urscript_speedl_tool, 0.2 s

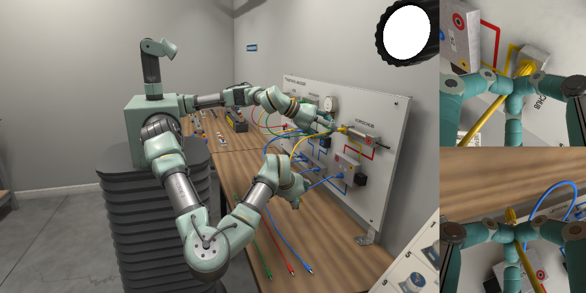R 245 466 738, 45 70 55, 10 -66 75, 0, tips 0 -6 134, 8 4 133, -8 4 133. L 381 270 829, 89 46 -9, 38 -60 71, 0, tips 0 8 135, 7 -3 133, -7 -3 134. Base. Camera 610, -1 35 93, 100 4 0

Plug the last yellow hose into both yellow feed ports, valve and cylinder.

speedl(in_tool([-0.105, 0.011, 0.013, -0.02, -0.49, -0.48]), a=5) # right
rq_move(213) # right
set_thumb([0.000, 0.000, 0.000]) # right
set_index([0.000, 0.000, 0.000]) # right
set_middle([0.000, 0.000, 0.000]) # right
speedl(in_tool([0.000, 0.000, 0.000, 0.00, 0.00, 0.00]), a=5) # left
rq_move(210) # left
set_thumb([0.000, 0.000, 0.000]) # left
set_index([0.000, 0.000, 0.000]) # left
set_middle([0.000, 0.000, 0.000]) # left
set_base([0.000, 0.000, 0.00])
